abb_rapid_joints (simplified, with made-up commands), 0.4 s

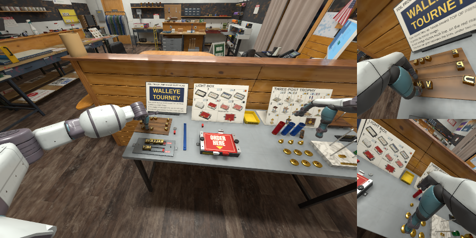R joints 25 73 -1 106 67 -72 17, 620 -559 292, 0 0 -100, 100 0 0, 119, tips 21 -14 152, 30 130 154, 6 130 155. L joints 68 53 -75 99 33 -72 78, 735 325 57, 0 0 -100, -90 -43 0, 14, tips 21 -34 153, 23 -83 155, 9 -54 93. Torso joints 551. Base. Head 7 42. Camera 134 10 688, 74 9 -67, 12 -99 0
T_ROB_R: MoveAbsJ [25.3,72.8,-0.9,106.4,66.9,-72.3,16.7], v10, fine, tool0;
T_ROB_R: g_MoveTo 119.0;
T_ROB_R: Set_thumb [21.3,-13.6,151.9];
T_ROB_R: Set_index [29.9,129.6,153.6];
T_ROB_R: Set_middle [5.8,130.3,154.5];
T_ROB_L: MoveAbsJ [68.2,53.4,-74.5,99.0,33.0,-71.7,78.4], v10, fine, tool0;
T_ROB_L: g_MoveTo 14.4;
T_ROB_L: Set_thumb [21.3,-33.6,153.3];
T_ROB_L: Set_index [22.8,-82.6,154.9];
T_ROB_L: Set_middle [8.6,-54.2,92.6];
Set_torso [551.4];
Set_base [0.0,0.0,0.0];
Set_head [7.0,42.0];

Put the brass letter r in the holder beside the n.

T_ROB_R: Set_thumb [21.2,-13.5,151.9];
T_ROB_R: Set_index [30.0,129.5,153.6];
T_ROB_R: Set_middle [5.7,130.2,154.5];
T_ROB_L: MoveAbsJ [67.6,53.1,-74.6,98.3,32.4,-71.0,78.7], v30, fine, tool0;
T_ROB_L: g_MoveTo 15.1;
T_ROB_L: Set_thumb [21.5,-33.6,153.3];
T_ROB_L: Set_index [22.6,-82.6,154.9];
T_ROB_L: Set_middle [8.7,-55.0,92.8];
Set_base [0.2,0.2,0.0];
